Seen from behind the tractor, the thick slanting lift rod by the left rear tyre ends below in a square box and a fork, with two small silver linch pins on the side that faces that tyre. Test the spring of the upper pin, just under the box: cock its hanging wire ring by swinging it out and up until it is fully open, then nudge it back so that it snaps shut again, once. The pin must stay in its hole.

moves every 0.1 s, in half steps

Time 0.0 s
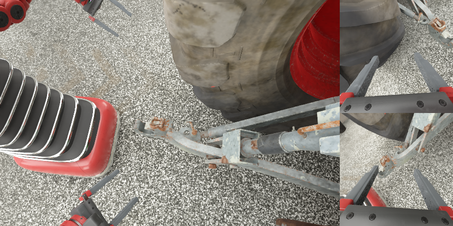C568 R462652258545565561555534424080e390602244 L447656404576558469440543433080e366614385

R498498500 L498498500
R498500502 L498500500
R498506500e500508500 L498506500e500508500
R498514500e500516500 L498514502e500516500
R498522500e500526500 L500524502e500528502
R498530502e500534500 L500532502e502536500
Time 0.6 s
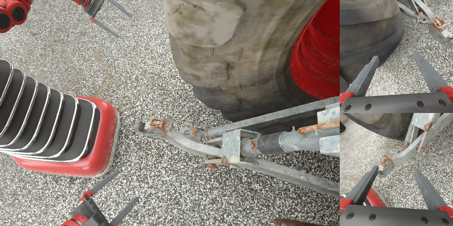C568 R462655258545565561555534424080e390605244 L447658404576558470440543433080e366616385

R498540502e500544500 L500542500e500544500
R498550500e502550500 L498550500e500550500
R498558500e502554502 L498558500e500554500
R500560500e502554502 L498562500e500556500
R500558500e502554502 L498560500e500554500
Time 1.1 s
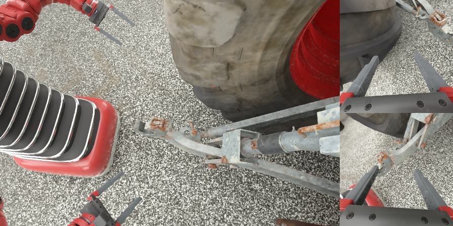C568 R462666258545565561555534424080e390615244 L447670404576558470440543433080e366627386

R498552500e502552500 L498554500e500552500
R498550500e500550500 L498548500e500550500
R498546500e500550500 L498544500e500550500
R498546502e500552500 L498546500e500550500
R498548500e500552500 L500550500e500552500
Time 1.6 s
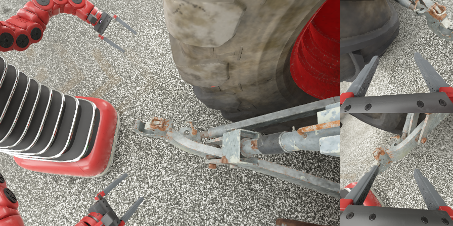C568 R462678258545565561555534424080e391626244 L447681404576558470440543433080e366638386

R498552502e500552500 L500554500e502552500
R500550500e502550500 L500550500e502552500
R500548500e500550500 L498548500e500550500
R500546500e500550500 L498546500e500550500
R498550500e500552500 L498550500e500552500
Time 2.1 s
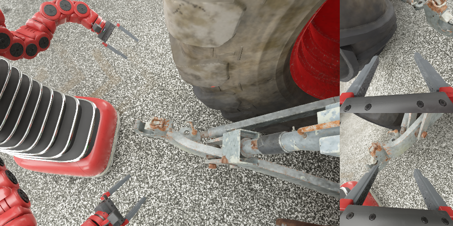C568 R462689258545565561555534424080e391638244 L447693404576558470440543433080e366649386

R498550500e500552500 L498550500e500552500
R498548500e500552500 L498550502e500552500
R498548500e500552500 L500550502e500552500
R498548502e500552500 L500550500e502552500
R500548502e500552500 L500548500e500552500
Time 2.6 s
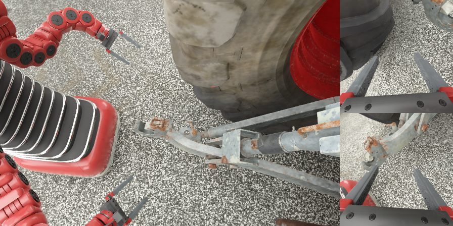C568 R462700258545565561555534424080e390649244 L447704404576558470440543433080e366661386

R500550500e502552500 L498548500e500552500
R500552500e502552500 L498550500e500552500
R498550500e500552500 L498550500e500552500
R498548500e500552500 L500550500e500552500
R498548500e500552500 L500550500e500552500
